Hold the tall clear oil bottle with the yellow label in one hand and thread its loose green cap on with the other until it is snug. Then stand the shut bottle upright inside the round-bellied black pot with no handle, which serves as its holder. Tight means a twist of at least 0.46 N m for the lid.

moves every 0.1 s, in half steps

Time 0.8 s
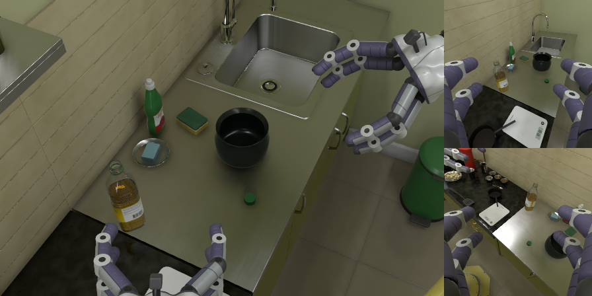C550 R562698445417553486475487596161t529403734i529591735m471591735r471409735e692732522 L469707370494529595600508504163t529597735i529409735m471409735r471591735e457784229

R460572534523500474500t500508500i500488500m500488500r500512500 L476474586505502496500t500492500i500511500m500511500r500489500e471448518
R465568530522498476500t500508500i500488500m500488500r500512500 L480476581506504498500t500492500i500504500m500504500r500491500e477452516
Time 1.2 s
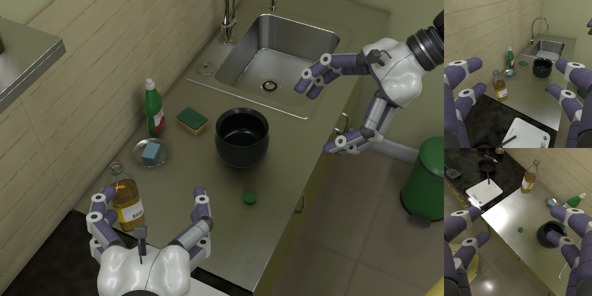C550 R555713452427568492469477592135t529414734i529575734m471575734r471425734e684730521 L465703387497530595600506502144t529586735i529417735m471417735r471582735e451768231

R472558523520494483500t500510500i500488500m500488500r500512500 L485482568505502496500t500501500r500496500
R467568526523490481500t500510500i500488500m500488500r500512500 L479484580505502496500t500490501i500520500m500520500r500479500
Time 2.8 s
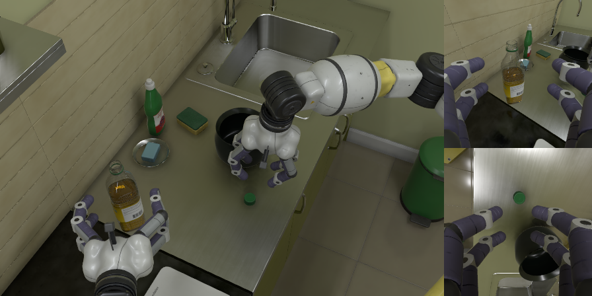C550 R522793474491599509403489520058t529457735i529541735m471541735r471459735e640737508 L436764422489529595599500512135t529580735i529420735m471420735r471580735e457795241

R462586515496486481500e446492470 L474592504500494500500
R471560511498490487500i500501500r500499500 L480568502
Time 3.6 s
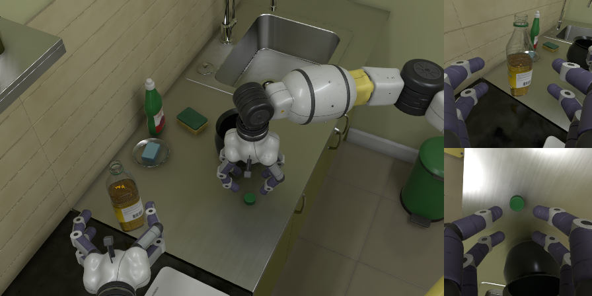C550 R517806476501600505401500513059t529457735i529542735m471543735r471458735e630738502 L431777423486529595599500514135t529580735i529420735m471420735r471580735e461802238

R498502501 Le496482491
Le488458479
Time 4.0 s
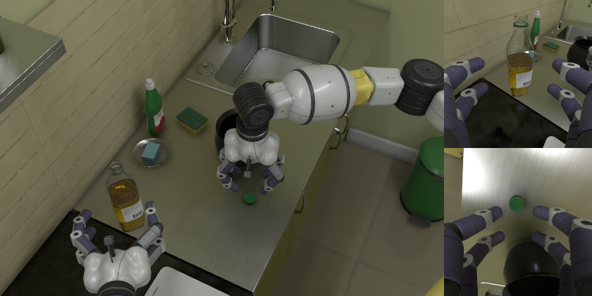C550 R517806476501600505401500513059t529457735i529542735m471543735r471458735e630738502 L431777423486529595599500515135t529580735i529420735m471420735r471580735e459794235

R500500500 Le481442474
Le484442477
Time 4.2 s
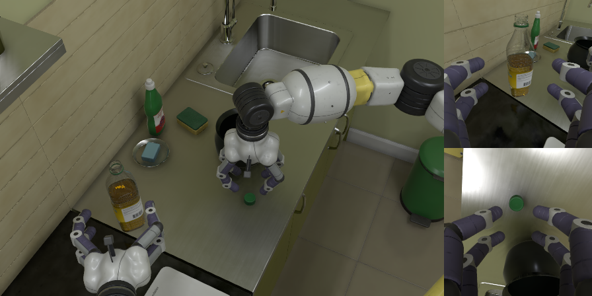C550 R517806476501600505401500513059t529457735i529542735m471543735r471458735e630738502 L431777423486529595599500515135t529580735i529420735m471420735r471580735e457789232

Le485444479
Le486444481
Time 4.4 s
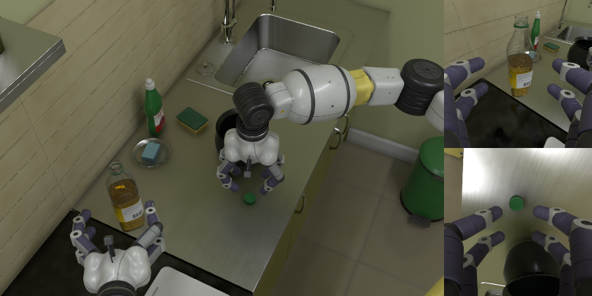C550 R517806476501600505401500513059t529457735i529542735m471543735r471458735e630738502 L431777423486529595599500515135t529580735i529420735m471420735r471580735e455783230

Le488450484
Le489452488
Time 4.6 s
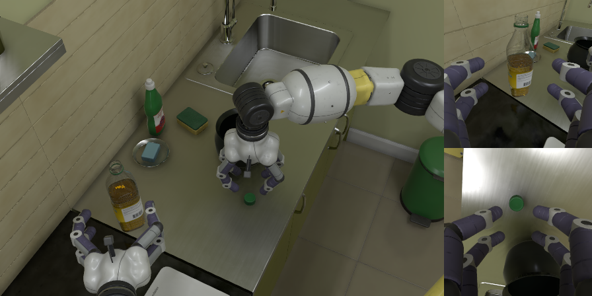C550 R517806476501600505401500513059t529457735i529542735m471543735r471458735e630738502 L431777423486529595599500515135t529580735i529420735m471420735r471580735e454778229

Le490454490
Le491458491
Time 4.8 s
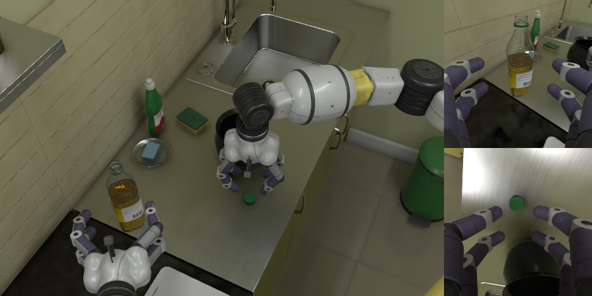C550 R517806476501600505401500513059t529457735i529542735m471543735r471458735e630738502 L431777423486529595599500515135t529580735i529420735m471420735r471580735e453773228

Le493462490
Le493462493
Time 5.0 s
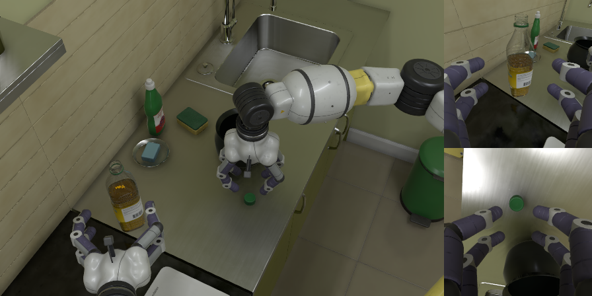C550 R517806476501600505401500513059t529457735i529542735m471543735r471458735e630738502 L431777423486529595599500515135t529580735i529420735m471420735r471580735e452769227

Le494464495
Le494464495
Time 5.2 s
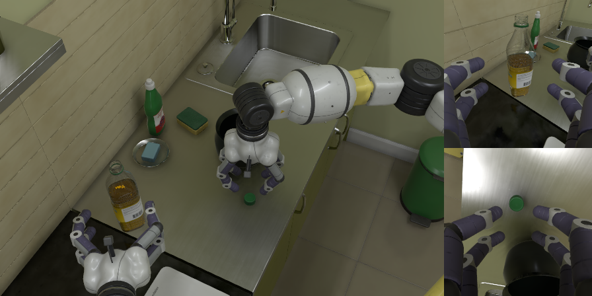C550 R517806476501600505401500513059t529457735i529542735m471543735r471458735e630738502 L431777423486529595599500515135t529580735i529420735m471420735r471580735e452765227

Le495468496
Le495468494
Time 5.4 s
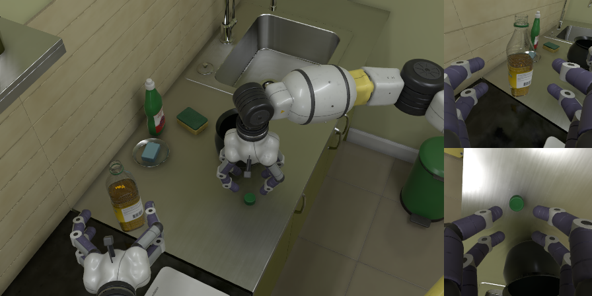C550 R517806476501600505401500513059t529457735i529542735m471543735r471458735e630738502 L431777423486529595599500515135t529580735i529420735m471420735r471580735e451762226

Le496472498
hold
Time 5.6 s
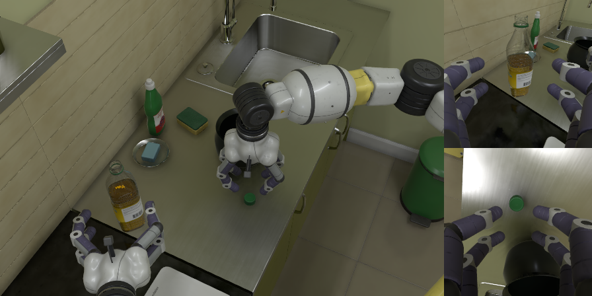C550 R517806476501600505401500513059t529457735i529542735m471543735r471458735e630738502 L431777423486529595599500515135t529580735i529420735m471420735r471580735e451759226

L500500500500500500500
hold
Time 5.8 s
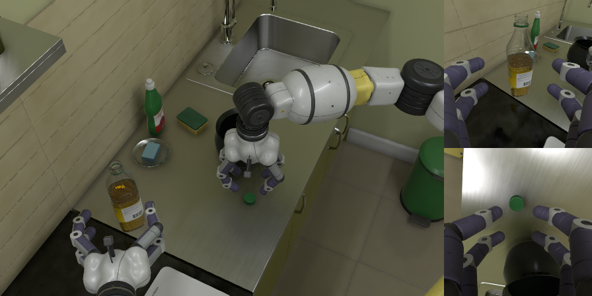C550 R517806476501600505401500513059t529457735i529542735m471543735r471458735e630738502 L431777423486529595599500515135t529580735i529420735m471420735r471580735e451759226

L500500500
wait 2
R502504499502500499500t500505500i500494500m500495500r500506500 L501502514t500486500i500510500m500510500r500489500
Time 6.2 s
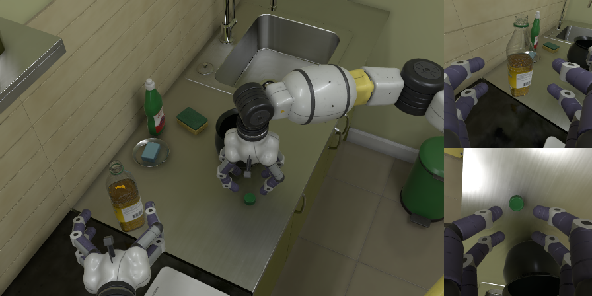C550 R517806476501600505401500513059t529457735i529542735m471543735r471458735e630738502 L431777423486529595599500515135t529580735i529420735m471420735r471580735e451759226

R502512499 L499504533t500485500i500511500m500511500r500488500
R500520497t500505500i500494500m500495500r500505500 L498508556i500511500m500511500r500488500
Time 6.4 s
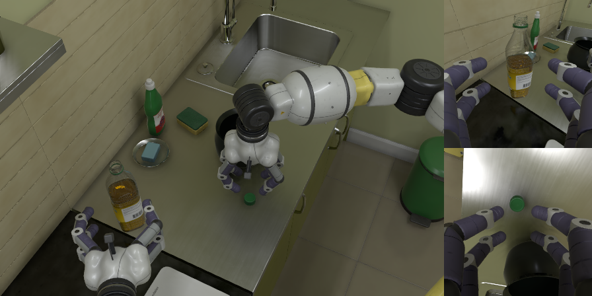C550 R517807476501600506401500513051t529461735i529538735m471539735r471462735e629738502 L431778426486529595599500514116t529569735i529428735m471428735r471572734e450761229

R502526499t500503499i500495499m500496499r500505499 L497510567t500498500i500504500m500504500r500495500e481532569
R502526499t500510497i500486496m500486496r500514496 L496514572t500502500i500500499m500500499r500499500e481530573
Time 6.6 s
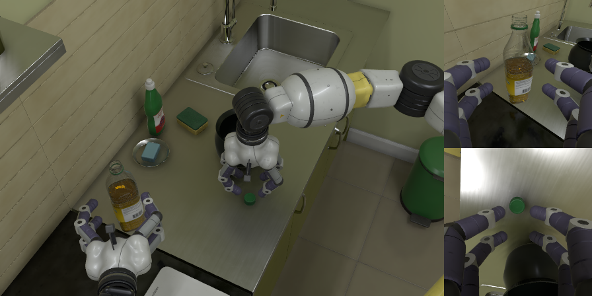C550 R518810476501600506401501513046t529463734i529536735m471537734r471464735e629739502 L431779434487529595599500514109t529566735i529432735m471432735r471567734e447764236

R502526499t500501500i500501500m500499500r500501500 L493518572t500494499i500510499m500510499r500490499
R502522499i500504501r500496501 L493518565t500498500i500503500m500503500r500498500
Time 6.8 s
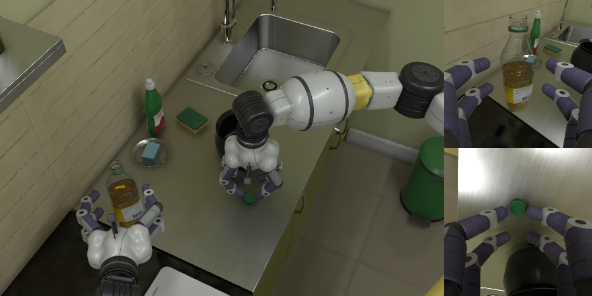C550 R518812476501600506401501513035t529468733i529529733m471530732r471471733e630741502 L430780441487529595599500514107t529566734i529433734m471433734r471565734e446767244

R502520499 L492518553t500491499i500512499m500512499r500488499
R500514500 L494512536t500502500i500498500m500498500r500504500
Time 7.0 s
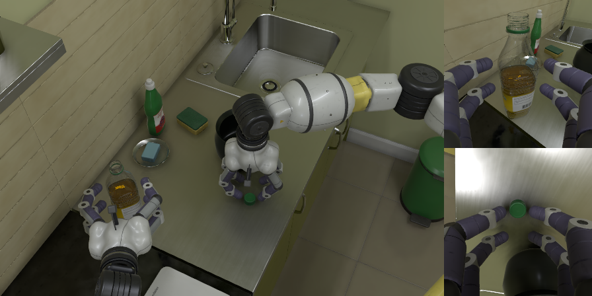C550 R518815476501600506401501513044t529465734i529535734m471535734r471465734e630742502 L429782448487530595599500514099t529562734i529438734m471438734r471561734e445770251

R500508500 L495508521
R500504500 L497504510t500505501r500507501
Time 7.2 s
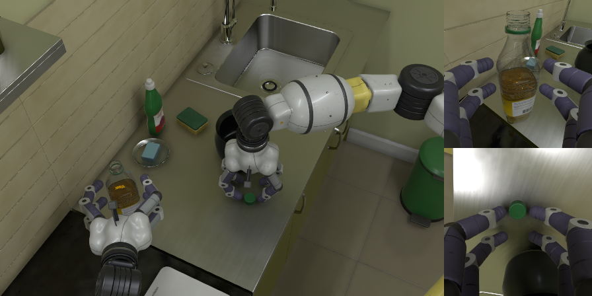C550 R518816476501600506401501513045t529465734i529535734m471535734r471465734e630742502 L429783450487529595599500514101t529564734i529437734m471437734r471563734e445771253

hold
hold
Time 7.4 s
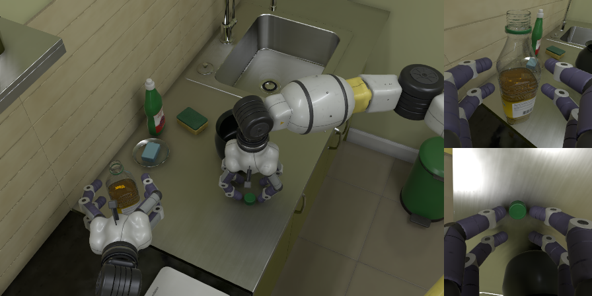C550 R518816476501600506401500513045t529465734i529535734m471535734r471465734e630742502 L429783451486529595599500514104t529565735i529436734m471436734r471565734e445772254

hold
Rt500505500i500495500m500495500r500505500 L499500496t500495500i500505500m500505500r500495500
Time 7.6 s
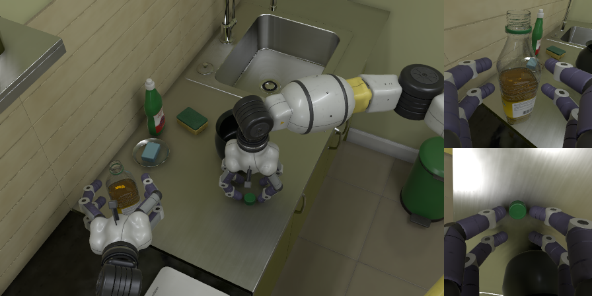C550 R518816476501600506401500513044t529465734i529535734m471535734r471465734e630742502 L429783451486529595599500515104t529565735i529436734m471436734r471566735e445772254

Rt500511500i500489500m500489500r500511500
Rt500502500i500499500m500499500r500501500 L499500496t500495500i500505501m500505501r500495500
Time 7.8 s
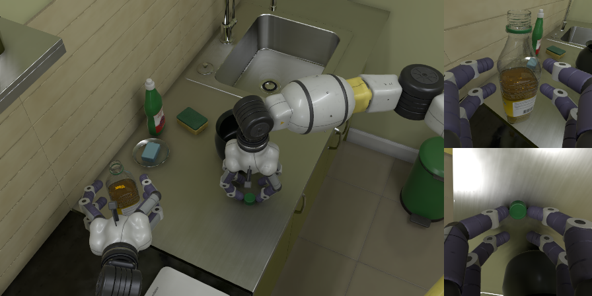C550 R518816476501600506401500513033t529471735i529530735m471529734r471471734e630743502 L429783450486529595599500515096t529561735i529439734m471439734r471562735e445772253

Rt500504499i500493498m500494498r500506498 Lt500495500i500505500m500505500r500495500
R500502500t500510496i500484494m500486495r500514495 Lt500495500i500505500m500505500r500495500
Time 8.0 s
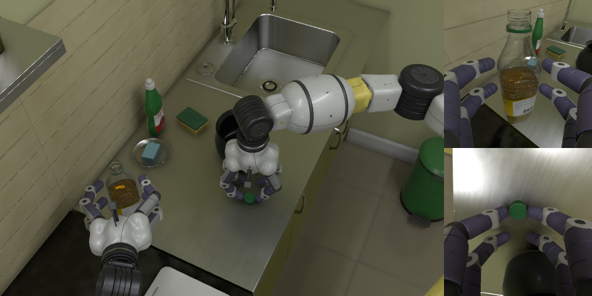C550 R518816476501600506401500513033t529471734i529529734m471528733r471473733e630742502 L429783450486529595599500515090t529558735i529442735m471442735r471559735e445771253

Rt500517494i500474491m500476491r500524491 Lt500495500i500505500m500505500r500495500
Rt500517493m500480492r500520492 Lt500495500i500505500m500505500r500495500
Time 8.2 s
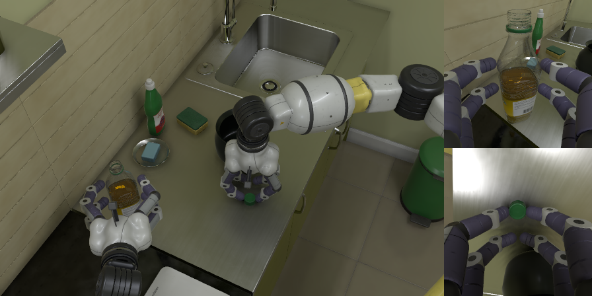C550 R518816476501600506401500513030t529472734i529527733m471512728r471488728e630743502 L429783450486529595599500515084t529555735i529445735m471445735r471556735e445771253

Rt500519493i500474490m500487495r500513495 Lt500495500i500505500m500505500r500495500
Ri500474491m500492498r500508498 Lt500495500i500501500m500505500r500495500
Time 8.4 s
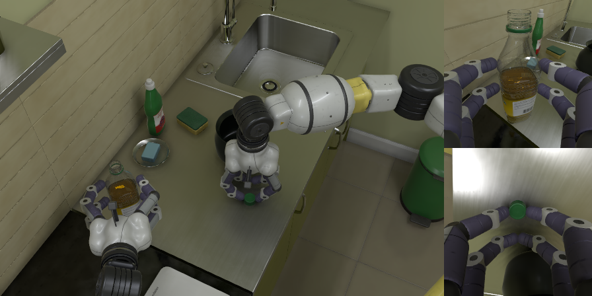C550 R518816476501600506401500513030t529472734i529528733m471511727r471490727e630743502 L429783450486529595599500515080t529552735i529446735m471448735r471554735e445771253

Lt500494500i500499500m500505500r500495500
Lt500494500m500501500r500500499
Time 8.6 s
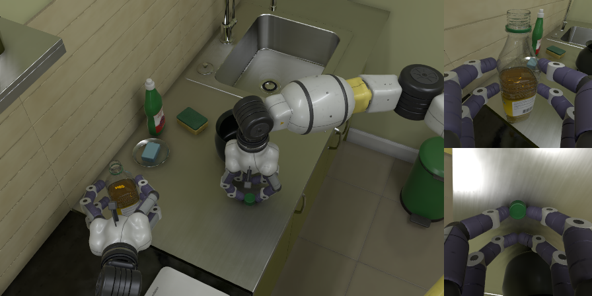C550 R518816476501600506401500513030t529472734i529528734m471511728r471490728e630743502 L429783450486529595599500515079t529549735i529445735m471449735r471552735e445771253

Lt500497499i500506499m500505499r500495499
Lt500490497i500518497m500516497r500484497
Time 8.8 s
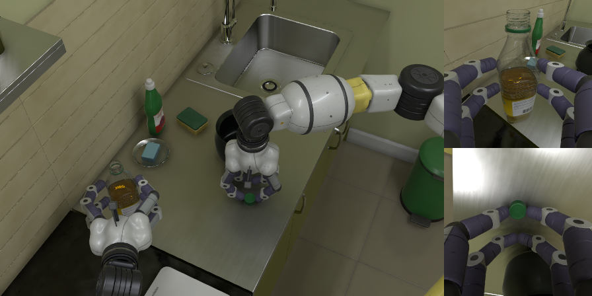C550 R518816476501600506401500513030t529472734i529528734m471511728r471490728e630743502 L429783450486529595599500515077t529549735i529446735m471449735r471552734e445772253

Lt500483495i500528494m500527493r500474494
Lt500481495i500529493m500529493r500471493
